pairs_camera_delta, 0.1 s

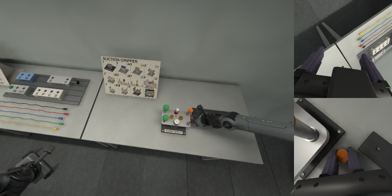R 319 148 860, -33 10 94, 74 -59 33, 26. L -454 275 542, -32 13 94, -64 -76 -12, 94. Base. Camera 850, 0 -49 -87

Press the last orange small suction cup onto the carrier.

R: position x=+8 y=-5 z=-26 rotation rx=+0.0 ry=+0.1 rz=+0.0 grip=-1 | L: position x=+0 y=+0 z=+0 | base forward=+0 left=+0 turn_left=+0.0
